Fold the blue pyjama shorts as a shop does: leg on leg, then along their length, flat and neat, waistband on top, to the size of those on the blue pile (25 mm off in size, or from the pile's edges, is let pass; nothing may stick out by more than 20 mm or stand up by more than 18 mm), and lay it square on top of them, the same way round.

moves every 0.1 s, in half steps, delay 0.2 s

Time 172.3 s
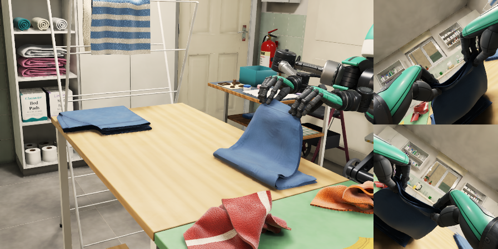C517 R569577581444562446455422457000t515539624i521555627m502553626r487547621l473549609e608561703 L583579552424562482561578514000t515462625i521446627m504448626r487453621l472451610e702585515

R462460480 L463462479
R460460479 L463462479
R458462479 L462464478
R456464477 L459466477e474474512
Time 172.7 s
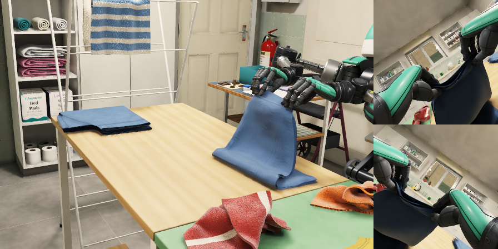C517 R561569577443562446455422457000t515539624i521555627m502553626r487547621l473549609e607556699 L575572548424562482561578514000t515462625i521446627m504448626r487453621l472451610e697581517

R455466476 L458468476
R453468477500502503500 L456470474
R452470475e498486464 L455472473
R452472475e499482459 L455476473
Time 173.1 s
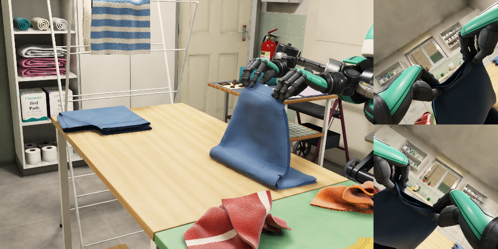C517 R552562572443562446455422457000t515539624i521555627m502553626r487547621l473549609e606554692 L566565543424562482561578515000t515462625i521446627m504448626r487453621l472451610e691577520

R449474475e500482457 L452478473
R449476475 L454478474
R451484477 L455484473
R452490475 L455492473
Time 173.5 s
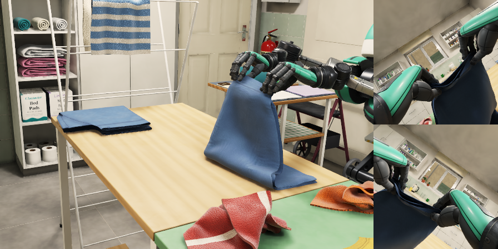C517 R542556566443562446455421458000t515539624i521555627m502553626r487547621l473549609e606550683 L556560538424562482561578514000t515462625i521446627m504448626r487453621l472451610e684573525

R452496475 L455498473
R453498477 L456500474
R455500479 L459500477
R457502482 L462502478
